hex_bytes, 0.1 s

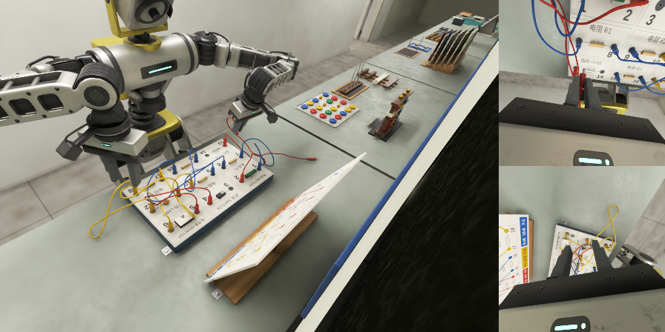R -221 425 402, 0 100 -1, -98 0 21, 38. L 14 512 751, -26 94 21, -72 -4 -69, 11. Base. Camera 1470, 7 67 74, 99 -11 0

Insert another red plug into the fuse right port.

800800800800800800A8278A90A87C86F6C7884FFF800800800
